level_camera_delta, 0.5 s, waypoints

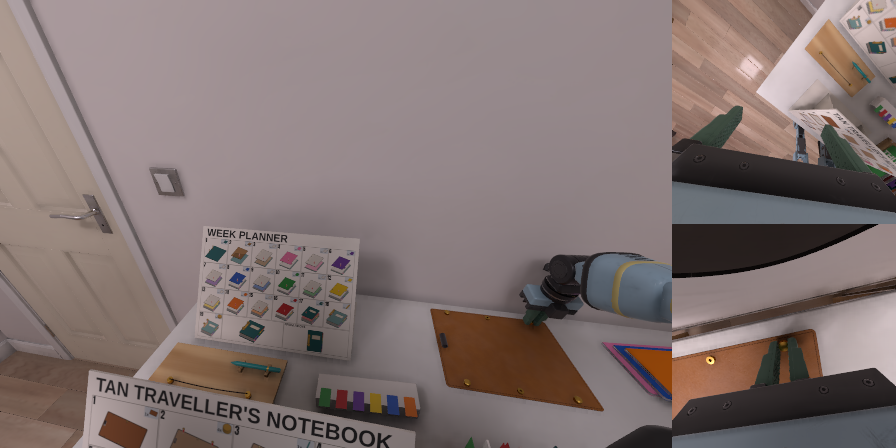R 551 576 476, 1 99 15, 99 2 -16, 13. L -440 220 152, 0 100 0, 95 0 31, 110. Base. Camera 596, 0 49 87, 100 0 0

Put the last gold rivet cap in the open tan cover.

R500510500500500500487 L500500500 B500500500
